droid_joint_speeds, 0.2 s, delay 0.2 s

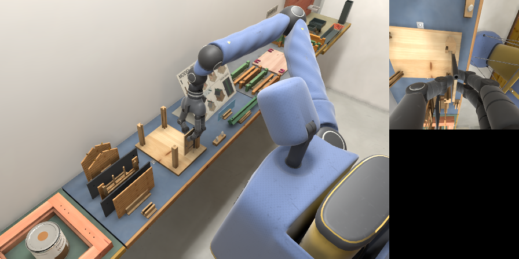R joints 118 38 -96 131 -68 29 -1, 522 -41 157, -13 24 -96, -98 -20 8, 0, tips 0 -12 175, 15 10 177, -15 9 177. Torso joints 507. Base. Camera -148 535 1066, 53 -47 -70, -65 -76 2

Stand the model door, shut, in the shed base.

[-0.06, 0.00, -0.03, 0.02, 0.01, -0.09, -0.01, 1.00, 0.000, 0.000, 0.000, 0.000, 0.000, 0.000, 0.000, 0.000, 0.000, 0.000, 0.000, 0.000, 0.00]
